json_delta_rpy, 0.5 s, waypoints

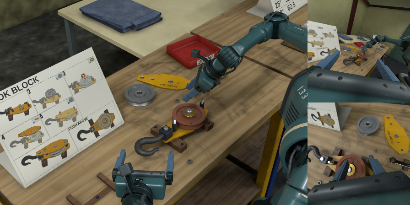R 489 -143 118, 59 10 -80, 18 -98 1, 60. L 438 319 261, 28 -96 -7, -95 -29 7, 110. Base. Camera 140 946 996, 31 -71 -63, -91 -40 0

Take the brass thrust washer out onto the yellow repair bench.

{"right": {"position": {"x": -35.5, "y": 40.5, "z": -6.1}, "rotation": {"roll": 0.1, "pitch": 1.1, "yaw": 0.0}}, "left": {"position": {"x": 0.0, "y": 0.2, "z": 0.0}}, "base": {"forward": -0.3, "left": 0.0, "turn_left": 0.0}}
